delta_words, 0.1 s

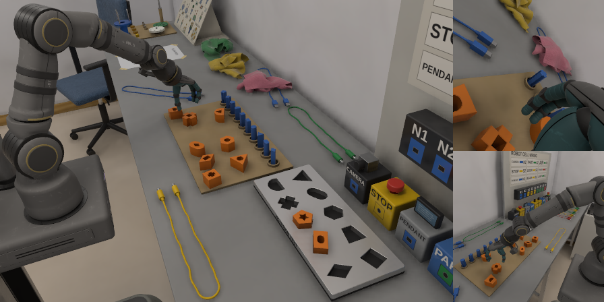R -165 553 1091, 0 100 0, 69 0 73, 53, tips 12 6 104, 20 72 105, 5 72 105. Base. Camera 635, -4 56 82, 100 7 0

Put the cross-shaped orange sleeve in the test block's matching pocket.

R down 18 away 1 tipaway 0 open 1t500499500i500500500m500500500
